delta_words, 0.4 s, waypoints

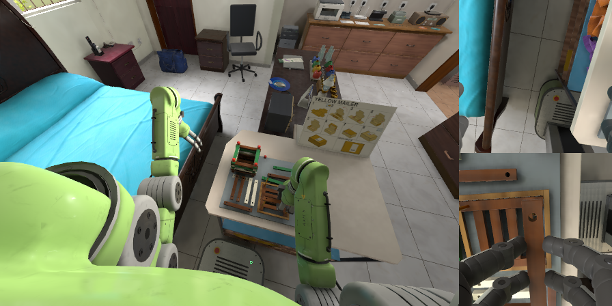R 223 633 200, 0 100 0, -29 0 -96, 11, tips 18 -14 146, 18 13 146, -18 15 146, -18 -13 146. L -213 564 443, 0 100 0, 100 0 -9, 126, tips 18 74 147, 18 -74 147, -18 -74 147, -18 74 147. Base. Camera 778, 0 81 58, 100 0 0

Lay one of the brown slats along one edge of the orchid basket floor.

R left 1 down 57 near 2 close 11t500513495i500481491m500481492r500518491
